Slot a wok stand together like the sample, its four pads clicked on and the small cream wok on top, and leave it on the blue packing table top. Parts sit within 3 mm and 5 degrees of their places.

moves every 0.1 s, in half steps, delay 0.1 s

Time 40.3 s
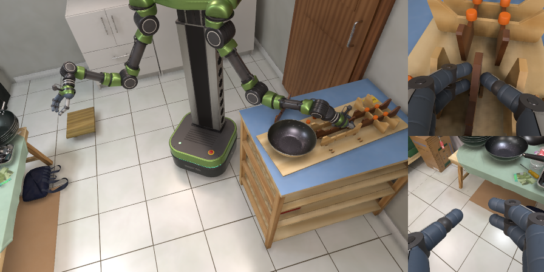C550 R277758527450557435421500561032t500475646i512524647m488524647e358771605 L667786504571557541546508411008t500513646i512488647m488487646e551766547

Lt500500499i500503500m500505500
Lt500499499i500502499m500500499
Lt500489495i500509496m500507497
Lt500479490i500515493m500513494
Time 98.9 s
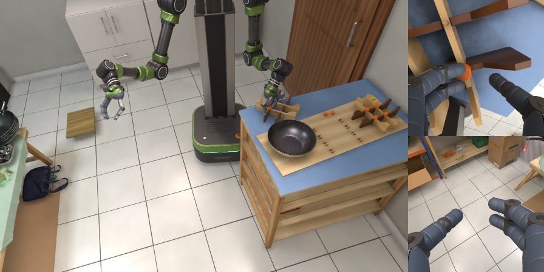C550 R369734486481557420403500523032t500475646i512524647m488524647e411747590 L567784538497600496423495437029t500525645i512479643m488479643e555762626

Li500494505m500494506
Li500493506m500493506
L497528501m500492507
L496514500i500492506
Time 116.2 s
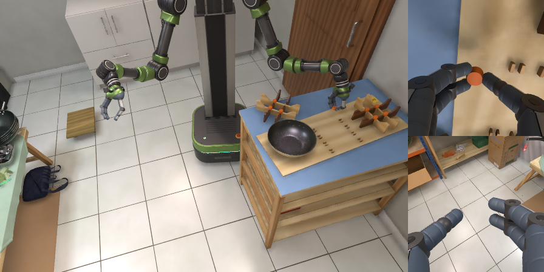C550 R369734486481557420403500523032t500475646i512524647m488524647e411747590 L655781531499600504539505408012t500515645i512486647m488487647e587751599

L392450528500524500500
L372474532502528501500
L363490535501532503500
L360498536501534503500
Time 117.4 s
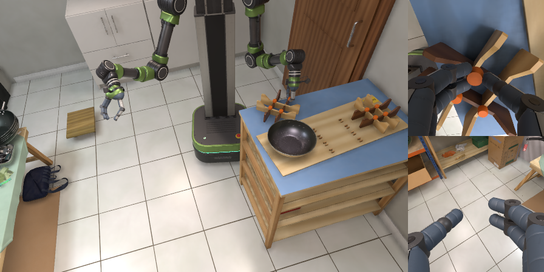C550 R369734486481557420403500523032t500475646i512524647m488524647e411747590 L594777545501600505491505400012t500515645i512486647m488487647e556762625

L484530506
hold
L501506503
hold
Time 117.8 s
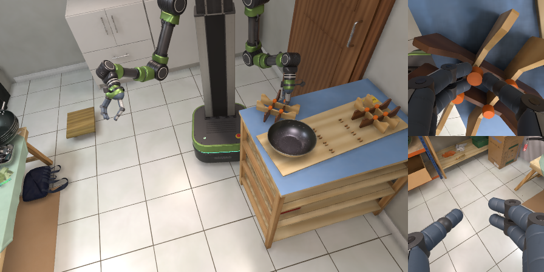C550 R369735486481557420403500523032t500475646i512524647m488524647e411747590 L592781546501600505490505401012t500515645i512486647m488487647e554762628

hold
hold
Lm500511495
L503500502
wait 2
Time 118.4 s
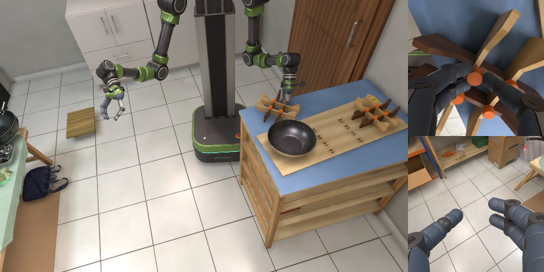C550 R369734486481557420403500523032t500475646i512524647m488524647e411747590 L592781546501600505490505401012t500516645i512486647m488487646e554762628

L502500501
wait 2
L502512501502500501500
L501522503
L501528503
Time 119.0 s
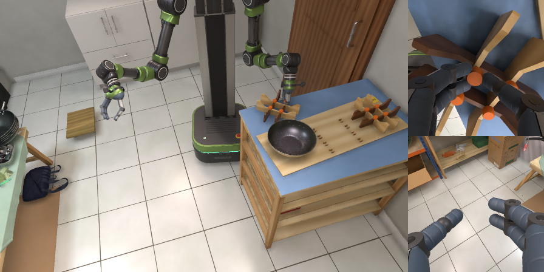C550 R369734486481557420403500523032t500475646i512524647m488524647e411747590 L593782546500600505490505401012t500516645i512486647m488487646e554762628

L501526503t500491497i500509497m500508497
L502518501t500497499i500503499m500503499
Lt500501500i500499500m500499500
Lt500502500i500498500m500498500
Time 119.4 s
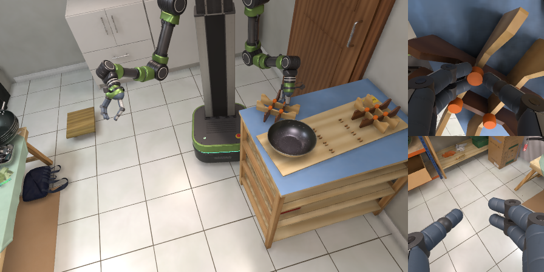C550 R369734486481557420403500523032t500475646i512524647m488524647e411747590 L592786546500600506490506401013t500517646i512486647m488487646e553762629

Lt500503500i500497500m500497500
L501500503t500504500i500496500m500496500
Lt500508500i500490500m500490500
Lt500506500i500492500m500492500
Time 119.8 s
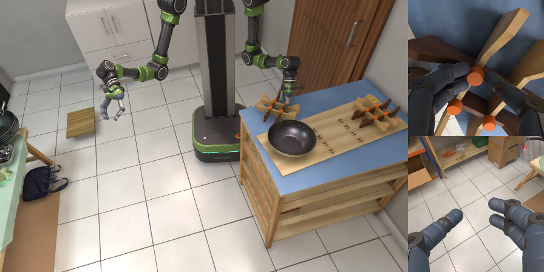C550 R369735486481557420403500523032t500475646i512524647m488524647e411747590 L592787546500600506490506401021t500520646i512482647m488483646e553762630

Li500495500
Lt500501500
hold
hold
L502480501
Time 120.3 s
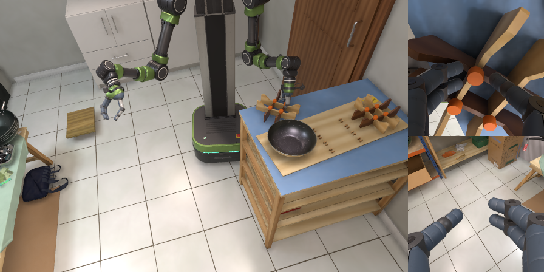C550 R369734486481557420403500523032t500475646i512524647m488524647e411747590 L592787546500600505490505401032t500525646i512476647m488476647e553762630

L501464498
L499460490493500500500
L499472480486500500500
L498490477480500501500
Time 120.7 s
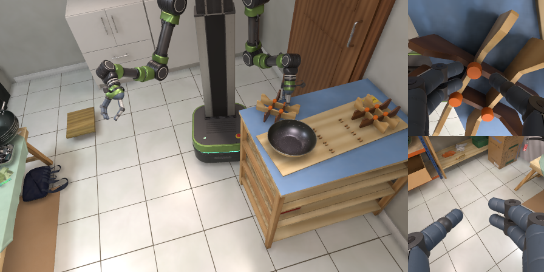C550 R369735486481557420403500523032t500475646i512524647m488524647e411747590 L592781544500600502490502401032t500525646i512476647m488476647e554762628

L500506478480500501500
L500524486
L502536494
L502540501
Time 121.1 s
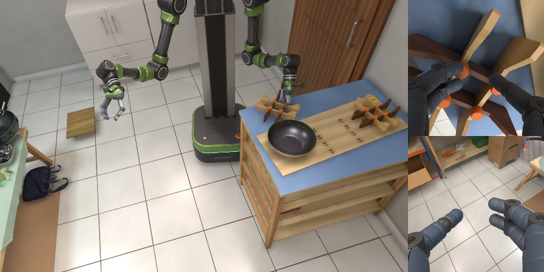C550 R369734486481557420403500523032t500475646i512524647m488524647e411747590 L592783541500600494490494401032t500525646i512476647m488476646e553762630

L502544504
L502546501i500499501
Lm500498503
hold
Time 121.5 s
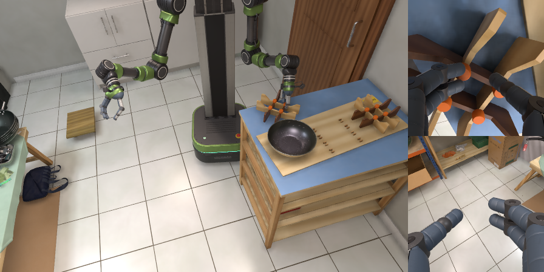C550 R368734487481557420403500523032t500475646i512524647m488524647e411747590 L592784542501600494490494401029t500525646i512479643m488479643e553762631

L502540497i500495505m500496505
Lm500495506
Li500494506m500494506
R515500495 L502534497i500493506m500493506
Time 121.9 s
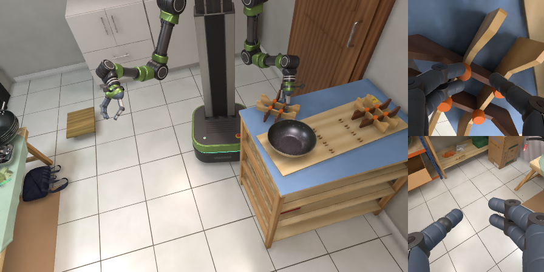C550 R368734486481557420403500523032t500475646i512524647m488524647e411747590 L592784542501600495490495401029t500525646i512479644m488479644e553762630

R530504493501498498500 L502526497m500493506
R559510490502496497500 L500512496i500492505m500492506
R586514489502494494500 L500492496i500492505m500492505
R607518489502492494500 L502470497496502502500i500492504m500492504
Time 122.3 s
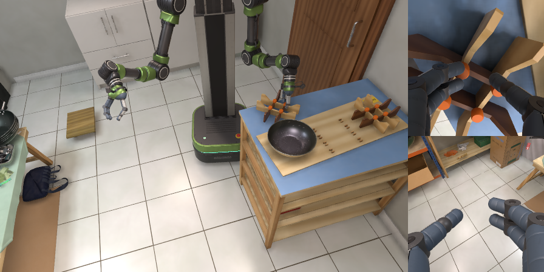C550 R376736485483558420402502522032t500475646i512524647m488524647e414749591 L592783541500600495490495401033t500525646i512476648m488476648e554762629

R622522491501490491500 L502444501i500494502
R629522493501490491500 L505428496492506497500i500500499m500499500
R632522495502488489500 L511430486491512492500i500504497m500504497
R635526494502488489500 L517450473487518487500i500505497m500505497
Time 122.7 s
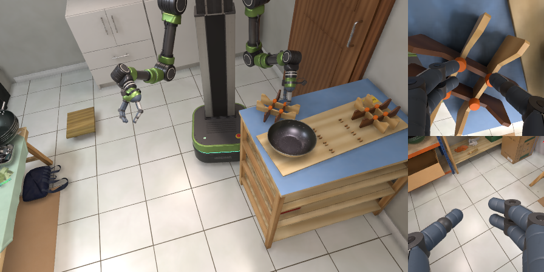C550 R397740483490560420402506517032t500475646i512524647m488524647e423753593 L593774540501600492487492401036t500525646i512473649m488472650e556762626

R634526492502488489500 L522472462486522484500m500504497
R635526490501488491500 L524488459485524483500
R634526492501490491500 L526496457485524483500
R636526493502490489500 L524500459482524484500
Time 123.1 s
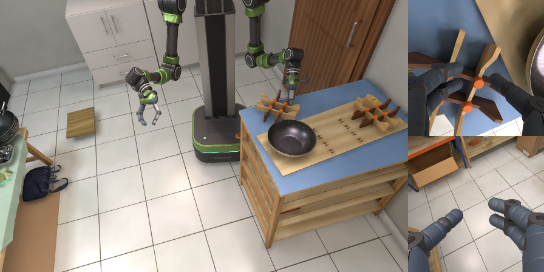C550 R419744481499561421401511510032t500475646i512524647m488524647e431756597 L597770533509598484473487405032t500525646i512476647m488476647e558761622

R634526492502488489500 L524500459482524484500
R634526492502488489500 L524500459482526484500
R634526492500488488500 L526500457482526484500
R634526492500488488500 L526500457481524485500
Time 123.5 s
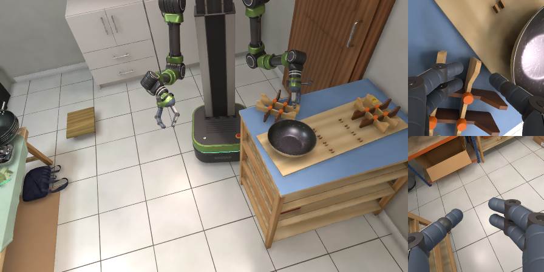C550 R441749480507562422402517505032t500475646i512524647m488524647e437757599 L601770526515595473458481411032t500525646i512476647m488476647e559761621

R634526492502488489500 L526500457480524487500
R633526493501490491500 L524500459480524487500
R634526492501490491500 L524498459480524487500
R633526493502490489500 L526500460479524489500
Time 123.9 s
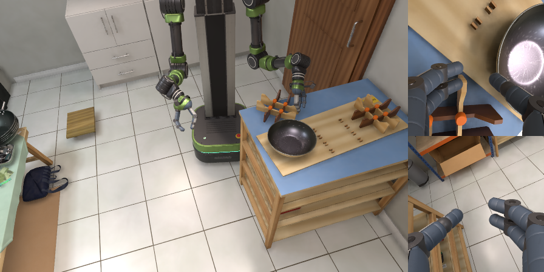C550 R464753478515562423402522499032t500475646i512524647m488524647e442758600 L605770518517590460445475420032t500525646i512476647m488476647e561761618

R632526490502488489500 L526500460478524490500
R632524490502488489500 L526500460479526491500
R632526490500488488500 L527498458478526493500
R634526492500488488500 L526498457478526493500
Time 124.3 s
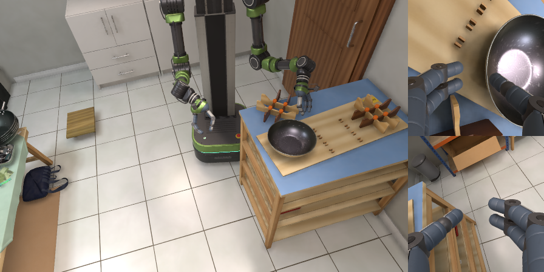C550 R486758476523562425404528493032t500475646i512524647m488524647e447757598 L610770510515584447433470433032t500525646i512476647m488476647e564760615

R633526493502490489500 L526500457476524494500
R631524492502490489500 L524500459476524494500
R631526492502490489500 L526500460477524495500
R631526492501488491500 L526500460476524496500
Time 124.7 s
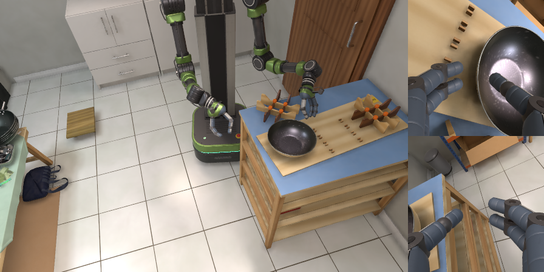C550 R508762474531561427406533488032t500475646i512524647m488524647e453755594 L614770503509576435423464447032t500525646i512476647m488476647e569759611

R632526490501488491500 L526500457478524498500
R632524490502488489500 L524500459477524499500
R631526492502488489500 L526498460477524499500
R629524493502490489500 L523498465479522499500
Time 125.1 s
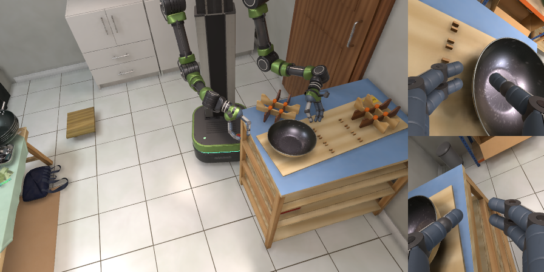C550 R531767472539560430409538483032t500475646i512524647m488524647e460751587 L618771495500566425417459463032t500525646i512476647m488476647e575756606

R619522493501490491500 L520498470482518498500
R600518496501492491500 L514498475485514497500
R574512496500494493500 L509496482488512500500
R548506500 L505496489
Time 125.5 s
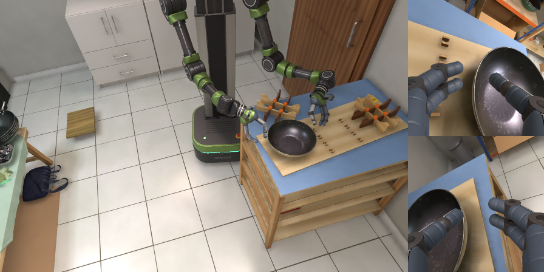C550 R549770471545559433412543479032t500475646i512524647m488524647e468746581 L621771490493559420413457475032t500525646i512476647m488476647e580754602

R523502501
hold
hold
hold
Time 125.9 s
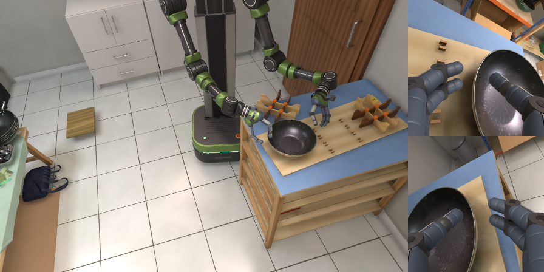C550 R552771471546558433413544478032t500475646i512524647m488524647e469745580 L622770490492558419413456477032t500525646i512476647m488476647e581753601

L499498502
R499498502
L497498501
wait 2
R505510508 L489512502498500499500
R511526512498498499500 L483528501
R521542516 L477544499
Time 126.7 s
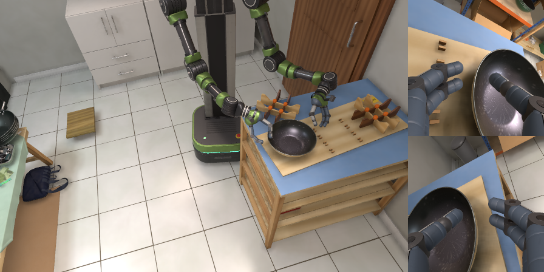C550 R553773471546558433413544478032t500475646i512524647m488524647e470745581 L621772489492558419413456477032t500525646i512476647m488476647e581754601

R525550516 L473552497
R525550514 L473554497
R521548511 L473550497
R518542509 L478542498
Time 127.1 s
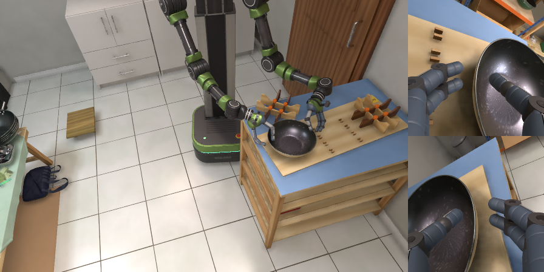C550 R557781473547558433413544477032t500475646i512524647m488524647e472744580 L617781489492558419413456477032t500525646i512476647m488476647e578755602

R515534507 L479536499
R508522505 L486522500
L492512502
R501502503
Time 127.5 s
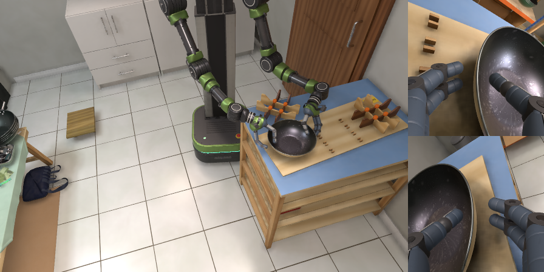C550 R560786474547558433413544477032t500475646i512524647m488524647e473743579 L614786488492558419413456477032t500525646i512476647m488476647e577755602

Rt500505500i500496500m500495500 Lt500495500i500505500m500504500
Ri500495500m500494500 Li500506500m500505500
Rt500505500i500495500 Lt500494500i500506500m500505500
Rt500506500i500495500m500494500 Lt500494500i500506500m500505500
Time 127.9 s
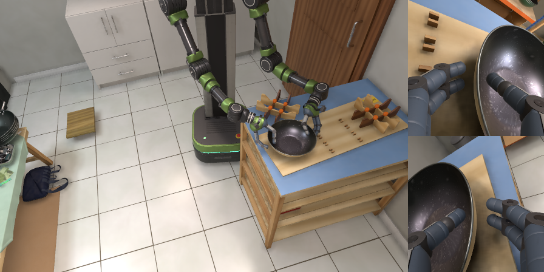C550 R560786474547558433413544477023t500479646i512520647m488519647e474743579 L614786488492558419413456477023t500521646i512481647m488480647e577755602

Rt500505500i500495500m500494500 Lt500494500i500506500m500505500
Rt500506500i500495500m500494500 Lt500494500i500506500m500505500
Rt500506500i500495500m500494500 Lt500494500i500506500m500505500
Rt500506500i500495500m500494500 Lt500494500i500506500m500505500
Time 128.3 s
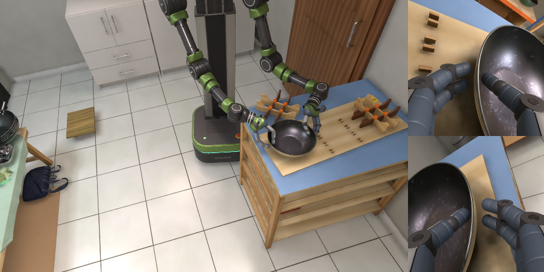C550 R560786474547558433413544477011t500486646i512514647m488513647e473743579 L614786488492558419413456477010t500514646i512487647m488486647e577755602

Rt500506500i500495500m500494500 Lt500494500i500506500m500505500
Rt500506500i500494500m500494500 Lt500494500i500507500m500505500
Rt500500499i500494500m500495500 Lt500499500m500505500
Rt500499499i500494499 Li500502499m500505500
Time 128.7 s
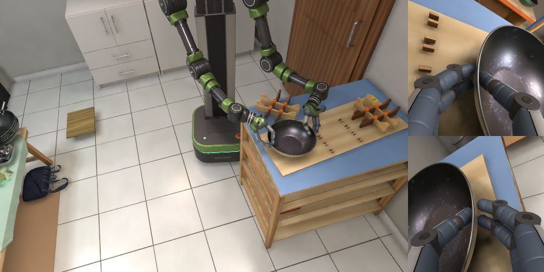C550 R560786474547558433413544477000t500490646i512508647m488507647e474743579 L614786488492558419413456477000t500509647i512492648m488491647e577755602

Rt500507497i500496498m500495498 Lt500496498i500504498m500501499
Rt500518492i500491495m500489494 Lt500486494i500510495m500507496
Rt500526486i500485491m500483490 Lt500478488i500517492m500513493
Rt500526485i500483491m500481489 Lt500473484i500522489m500518491
Li500522488
R496486502 L499486502
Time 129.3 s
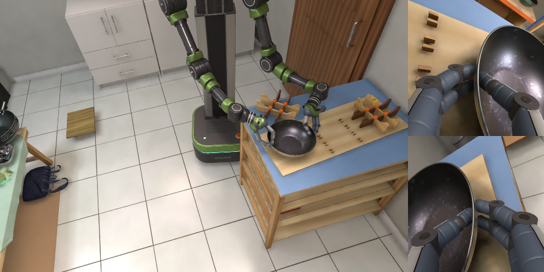C550 R560786474547558433413544477000t500492645i512506646m488505646e474743579 L614786488492558419413456477000t500507645i512494647m488494645e577755602

R496468502 L499468502
R496442502 L501440503
R495416504 L500416504
R495406518 L497406519
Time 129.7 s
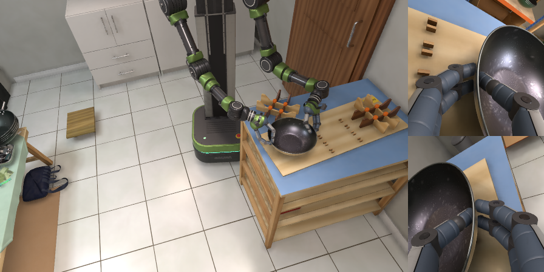C550 R560779474547558433413544477000t500492645i512506646m488505646e473744581 L614779488492558419413456477000t500507645i512494647m488494646e577755603

R492410542 L495410544
R490432570 L494432572
R489460595 L491458594
R487480608 L490480608
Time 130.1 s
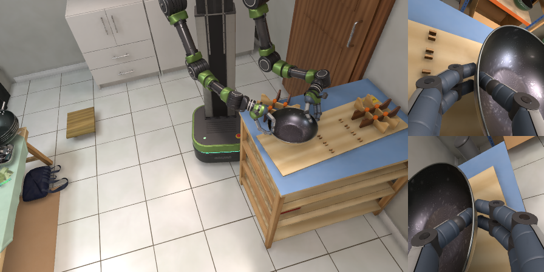C550 R559768483546558433413544477000t500492645i512506646m488505646e470749588 L613768497492558419413456477000t500507645i512494647m488494646e574757608

R485492614 L489492617
R484496616 L489496617
R484498616 L489496617
R486498617 L490496618
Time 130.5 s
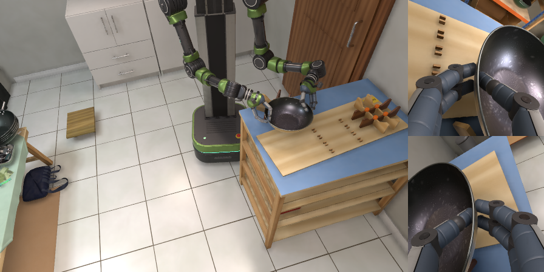C550 R557767502546558433413544477000t500492645i512506646m488505646e463756602 L612767516492558419413456477000t500507645i512494647m488494646e566760619

R486498617 L489496619
R486498617 L489498619
R484498616 L489498617
R484500616 L490498615
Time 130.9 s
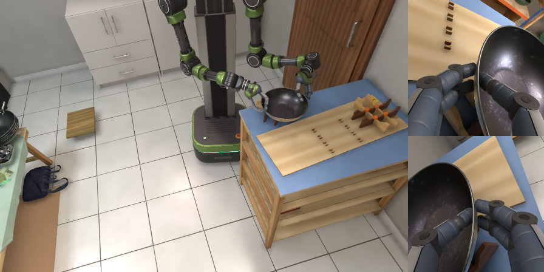C550 R556767520546558433413544477000t500492645i512506646m488505646e456760615 L610767534492558419413456477000t500507645i512494647m488494646e557762627

R485502612 L489502612
R487512594 L492510597
R491524566 L494522568
R492526538 L497526538
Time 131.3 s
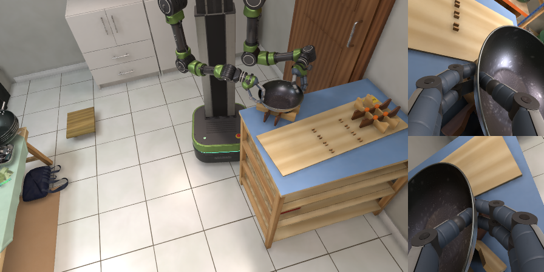C550 R554768536546558433413544477000t500492645i512506646m488505646e448762624 L608769550492558419413456477000t500507645i512494647m488494645e549762630

R494520517
R496508507
hold
Rt500524486m500480488
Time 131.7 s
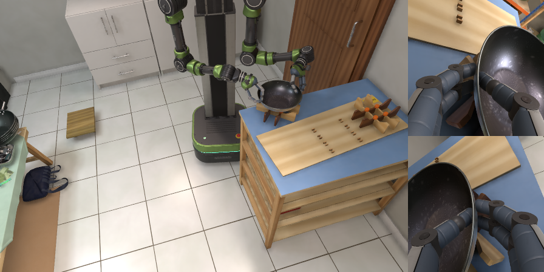C550 R554771538546558433413544477000t500492645i512506646m488505646e446762625 L608771552492558419413456477000t500507645i512494647m488494646e548762631

hold
R496500502 L501498503
R497508501 L502504501501500498500
R498518499501500498500 L503512499
R498522499 L503516499
R498522499t500519490i500488494m500485492 L502516501499500497500t500480490i500517492m500512494
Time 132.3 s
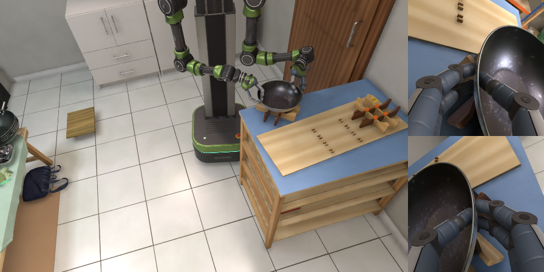C550 R554773538547558433413544478000t500492645i512506646m488505646e446762625 L608773552492558419413457477000t500507645i512494647m488494646e548762631

R497514501t500507497i500496498m500495497 Lt500493497i500506498m500504498
Rt500499500i500501500m500501500 L501504503t500501500i500499500m500499500
Rt500498500i500502500m500502500 Lt500502500i500498500m500498500
R496502502t500497500i500503500m500503500 Lt500503500i500497500m500497500
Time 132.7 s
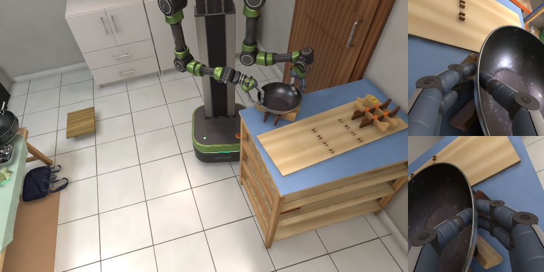C550 R554775537547558433413544478000t500490645i512507646m488506646e446762625 L609775552493558419413457477000t500509646i512493647m488493646e548762631

Rt500497500i500504500m500504500 Lt500503500i500496500m500496500
Rt500488500i500512501m500514500 Lt500512499i500487499m500488500
Rt500483499i500514500m500516500 Lt500514499i500485499m500486500
Rt500488500i500512501m500513500 Lt500511500m500488501
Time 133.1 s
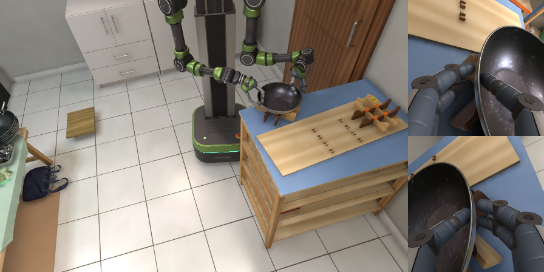C550 R554775538547558433413544478014t500483645i512514646m488514646e446762625 L609775552493558419412457477014t500517646i512486647m488486646e548762631

Rt500495500 Li500493500
hold
Rt500501500i500502500
Lm500499500
hold
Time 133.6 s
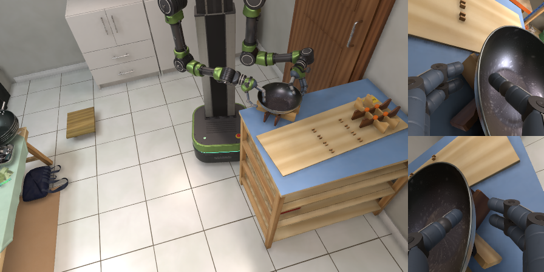C550 R554775538547558433413544478033t500474645i512524647m488524646e446762625 L609775552493558419412457477031t500525646i512476646m488476647e548762631

hold
hold
hold
R496498502
R494498501
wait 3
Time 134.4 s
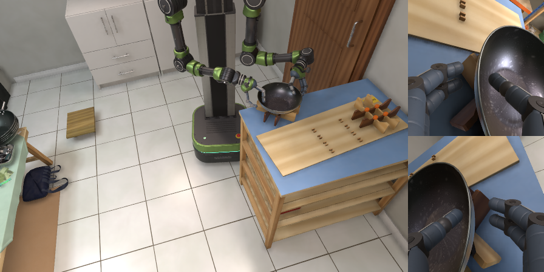C550 R553775537547558433413544478033t500474645i512524647m488524646e446762625 L609775552493558419412457477031t500525646i512476646m488476647e548762631

R491484499 L505482503
R484466499 L513466506
R474446495 L523444508
R467432493 L531432511
R462422492 L536422511
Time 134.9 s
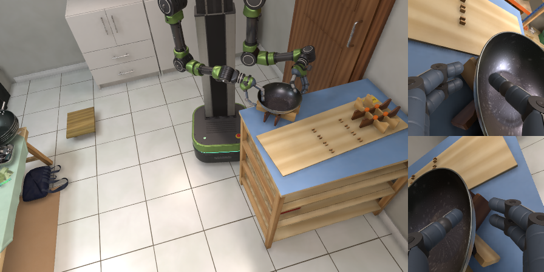C550 R551770537547558433413544478033t500474645i512524647m488524646e445762626 L611769552493558419412457477031t500525646i512476646m488476647e552762629

R462422492 L534422510
R468432494 L530432510
R474446495 L521446509
R482466498 L513468506500500500500
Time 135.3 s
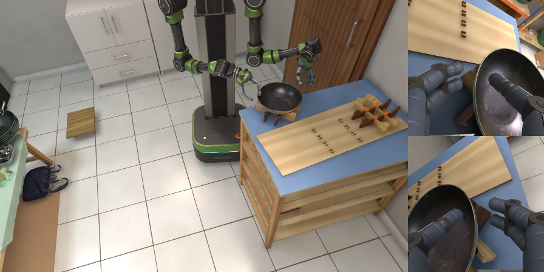C550 R545758535547558433413544477033t500474645i512524647m488524646e445762626 L617757554493558419412457477031t500525646i512476646m488476647e560762627

L505482503
hold
hold
hold
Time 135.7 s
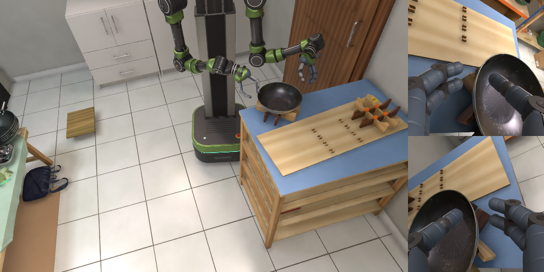C550 R544755535547558433413544478033t500474645i512524647m488524646e446762625 L618754554493559419412457477031t500525646i512476646m488476647e561761626

hold
hold
hold
hold
